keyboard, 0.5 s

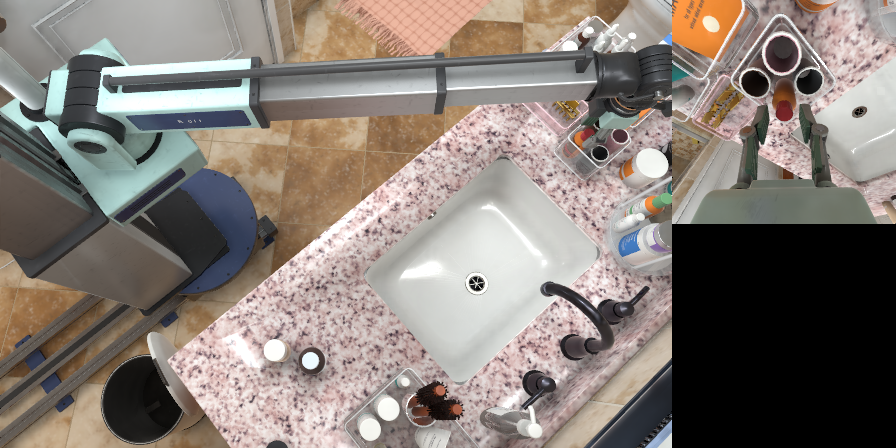R 528 1006 471, 0 100 0, -6 0 -100, 40. Camera 1922, 0 97 26, 100 0 0

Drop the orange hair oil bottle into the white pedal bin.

> f3 x40
